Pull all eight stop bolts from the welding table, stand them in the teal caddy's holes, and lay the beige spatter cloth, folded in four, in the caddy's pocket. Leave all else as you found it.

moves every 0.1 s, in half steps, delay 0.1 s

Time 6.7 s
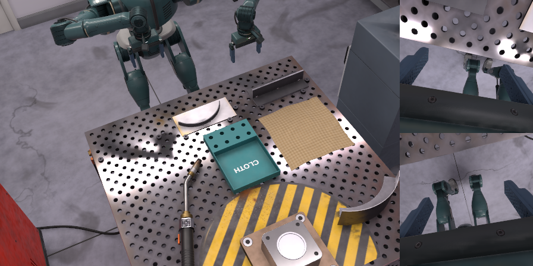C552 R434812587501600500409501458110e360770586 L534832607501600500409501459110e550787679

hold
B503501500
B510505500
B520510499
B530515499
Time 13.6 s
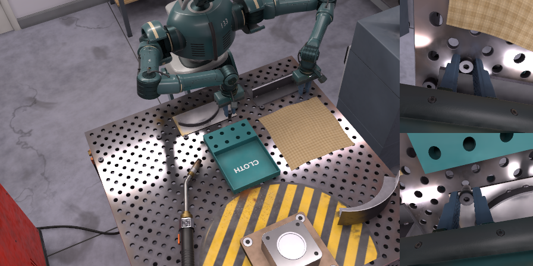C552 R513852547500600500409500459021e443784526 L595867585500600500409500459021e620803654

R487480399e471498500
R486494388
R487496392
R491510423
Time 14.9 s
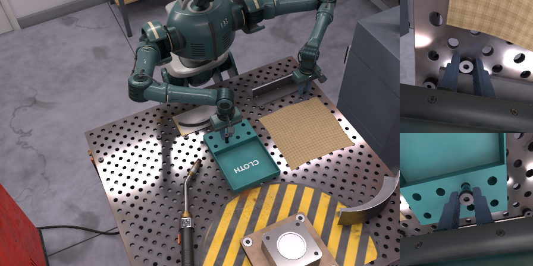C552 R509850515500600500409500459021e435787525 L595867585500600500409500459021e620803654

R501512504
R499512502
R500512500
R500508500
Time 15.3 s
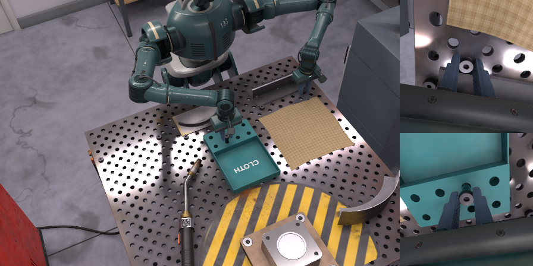C552 R509852516500600500409500459021e436788525 L595867585500600500409500459021e620803654

R500504500
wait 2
R500496500
R500488500
R500484500
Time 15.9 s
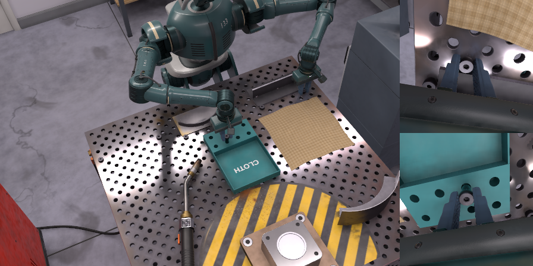C552 R509852516500600500409500459021e436788525 L595867585500600500409500459021e620803654

R500488500
hold
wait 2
R500502500
R500506500
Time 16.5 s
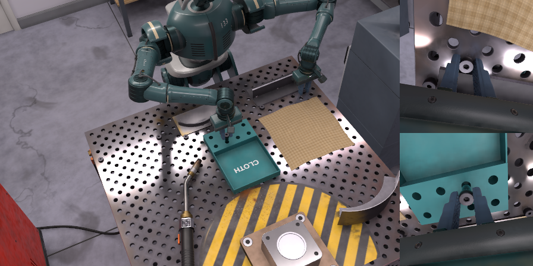C552 R509850516500600500409500459021e435787525 L595867585500600500409500459021e620803654

R500508500
R500510500
R500510500
R500510500
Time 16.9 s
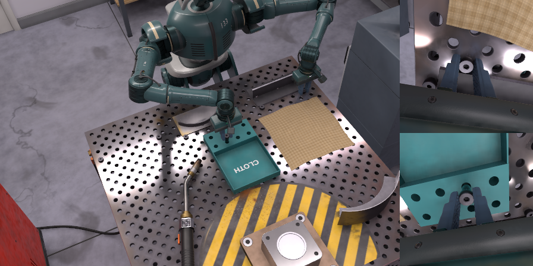C552 R509852516500600500409500460021e436788525 L595867585500600500409500459021e620803654

hold
hold
R500496500
R500488500
R500484500
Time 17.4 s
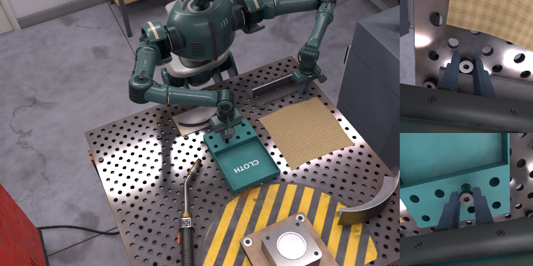C552 R509852516500600500409500459021e436788525 L595867585500600500409500459021e620803654

R500488500
R500494500
hold
hold
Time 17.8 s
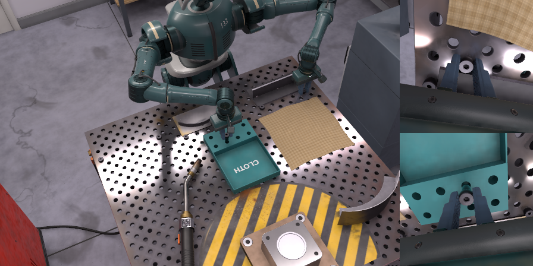C552 R509850516500600500409500459021e435787525 L595867585500600500409500459021e620803654

hold
R502502501
R502506501
R501510498
R499512498
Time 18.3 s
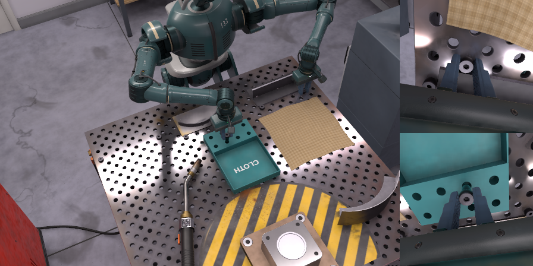C552 R510851516500600500409500459021e436787525 L595867585500600500409500459021e620803654

R500510500
R500508500
R500506500
hold
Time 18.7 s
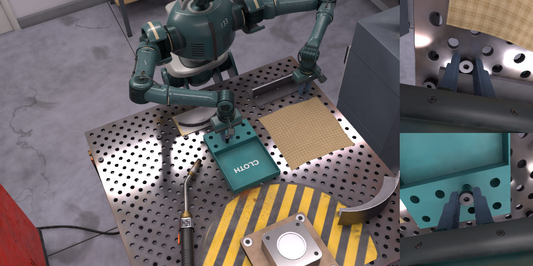C552 R510853515500600500409500459021e436789524 L595867585500600500409500459021e620803654

hold
hold
R499514502 L500472500
R499528502 L500446500
R500526500e504504499 L500438500
